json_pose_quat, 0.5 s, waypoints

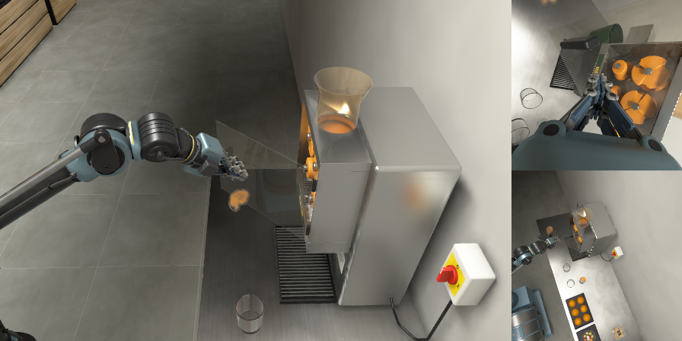R 494 -673 1344, 37 -63 -69, 11 -70 70, 0. Camera -251 -696 2003, 75 -2 -66, -2 -100 0
{"arm": {"position": [0.494, -0.673, 1.344], "rotation": [0.365, 0.910, 0.125, 0.154], "gripper": 0.000}}

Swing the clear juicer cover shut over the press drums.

{"arm": {"position": [0.563, -0.773, 1.343], "rotation": [0.391, 0.908, 0.066, 0.137]}}
